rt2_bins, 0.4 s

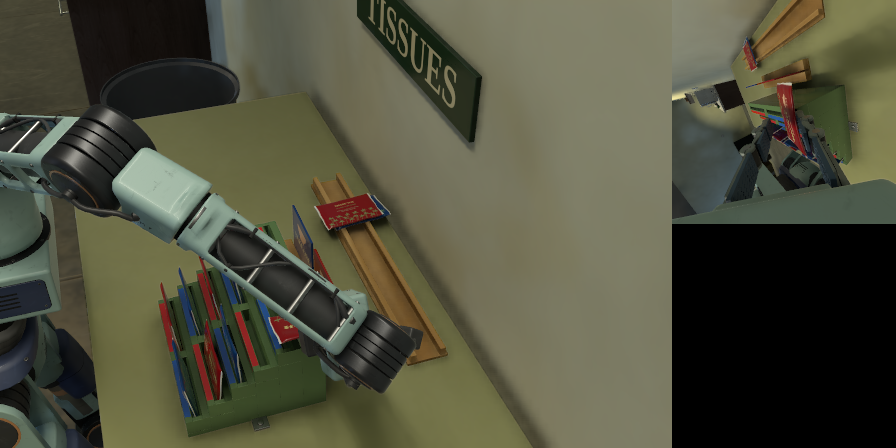R 440 -266 190, 1 81 -58, 0 -58 -81, 42. Base. Camera 218 -1031 971, 25 75 -61, 95 -32 -1

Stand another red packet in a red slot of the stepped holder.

0 128 129 132 128 128 129 243 128 128 128
